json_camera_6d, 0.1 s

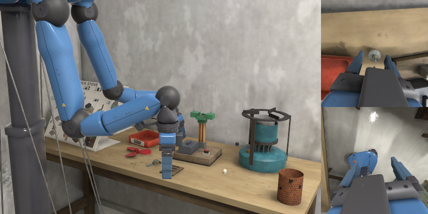R 22 191 1145, 0 97 24, -4 24 -97, 94. L 96 148 1967, 24 86 45, 68 18 -71, 63. Base. Camera 666, 0 -97 -24
{"right": {"position": [0.022, 0.191, 1.145], "rotation": [0.999, 0.012, -0.039, -0.041, 0.235, -0.971], "gripper": 0.094}, "left": {"position": [0.096, 0.148, 1.967], "rotation": [0.691, -0.479, 0.542, 0.681, 0.178, -0.711], "gripper": 0.063}, "base": [0.000, 0.000, 0.000]}

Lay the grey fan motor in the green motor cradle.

{"right": {"position": [0.021, 0.191, 1.145], "rotation": [0.999, 0.011, -0.039, -0.041, 0.236, -0.971], "gripper": 0.094}, "left": {"position": [0.096, 0.148, 1.967], "rotation": [0.691, -0.480, 0.541, 0.680, 0.178, -0.711], "gripper": 0.026}, "base": [0.000, 0.000, 0.000]}
